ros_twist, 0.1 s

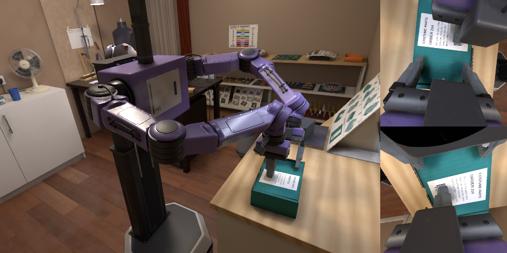R 550 -18 75, 2 -1 -100, 100 -3 2, 0. L 574 57 81, 2 -57 -82, -100 2 -4, 84. Base. Camera 678 -673 573, -50 75 -44, 85 53 -7

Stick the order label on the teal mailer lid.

right_twist: {linear: {x: -0.054, y: -0.011, z: 0.000}, angular: {x: 0.00, y: 0.00, z: 0.00}}
right_gripper: {position: 0.000}
left_twist: {linear: {x: 0.000, y: 0.000, z: 0.000}, angular: {x: 0.00, y: 0.00, z: 0.00}}
left_gripper: {position: 0.085}
cmd_vel: {linear: {x: 0.000, y: 0.000}, angular: {z: 0.00}}
